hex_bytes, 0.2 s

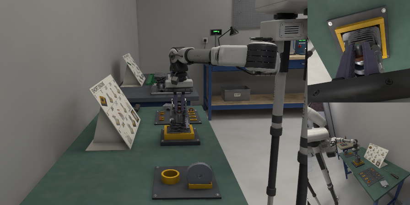R 96 313 1178, -1 100 0, -100 -1 5, 15. Base. Camera 1290, -1 23 97, 100 4 0

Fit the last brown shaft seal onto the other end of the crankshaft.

8467FC735800800800DDA800800800
